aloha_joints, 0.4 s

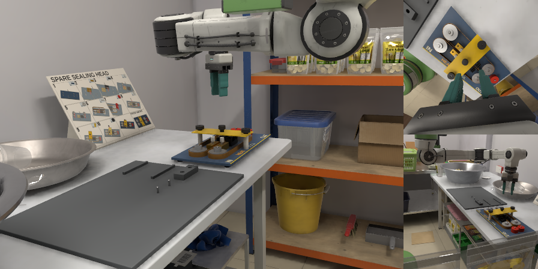R joints -2 90 82 80 -89 -98 46, 743 -350 197, 0 0 -100, 83 -56 0, 38. Torso joints 317. Base. Camera 206 779 348, 46 -86 -23, -88 -47 -4
[-0.031, 1.574, 1.425, 1.397, -1.546, -1.715, 0.805, 0.40, 0.317, 0.000, 0.000, 0.000]

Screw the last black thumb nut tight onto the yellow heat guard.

[-0.018, 1.590, 1.400, 1.437, -1.569, -1.745, 0.749, 0.40, 0.317, 0.000, 0.000, 0.000]
